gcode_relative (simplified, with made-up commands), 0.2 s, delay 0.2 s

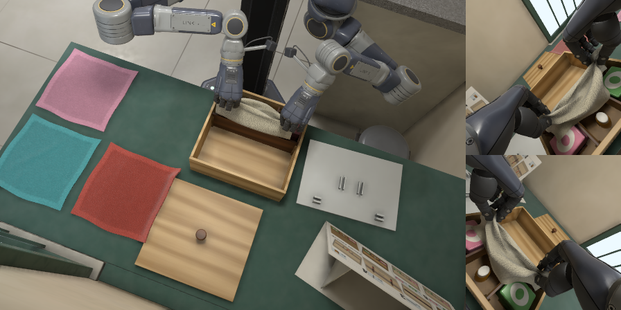R 367 37 165, 3 0 -100, 96 29 3, 4, tips 16 30 124, 22 50 125, 4 49 126, -13 47 122, -28 49 109. L 368 204 164, 3 0 -100, -96 29 -3, 1, tips 17 -35 124, 22 -53 126, 4 -50 127, -12 -47 121, -28 -49 109. Base. Camera 891 154 1130, -36 -6 -93, -33 94 7

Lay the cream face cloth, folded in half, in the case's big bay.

T1 G91 G1 X11.4 Y0.1 Z-13.3 A0.0 B0.0 C0.0 S0.0
T2 G91 G1 X11.5 Y-0.5 Z-13.0 A0.0 B0.0 C0.0 S0.0
